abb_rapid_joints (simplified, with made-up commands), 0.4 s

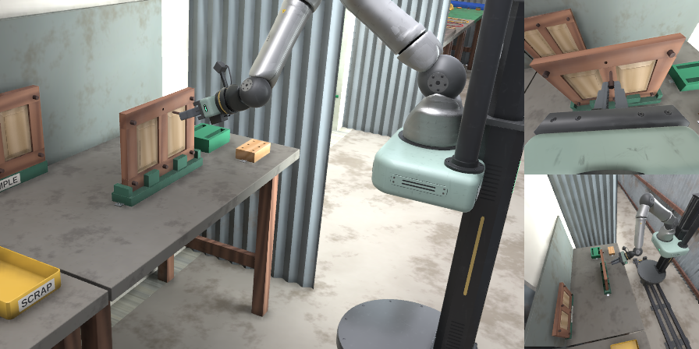R joints -1 49 38 114 -137 61 -37, 634 240 211, 90 -2 -44, -4 -100 -6, 10. Torso joints 479. Base. Camera -182 1504 690, 39 -83 -39, -89 -44 6
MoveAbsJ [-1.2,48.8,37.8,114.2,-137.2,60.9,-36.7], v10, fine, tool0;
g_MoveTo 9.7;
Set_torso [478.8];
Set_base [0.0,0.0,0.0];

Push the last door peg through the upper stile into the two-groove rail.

MoveAbsJ [-2.5,49.6,36.2,111.3,-138.6,59.6,-40.4], v50, fine, tool0;
g_MoveTo 0.0;
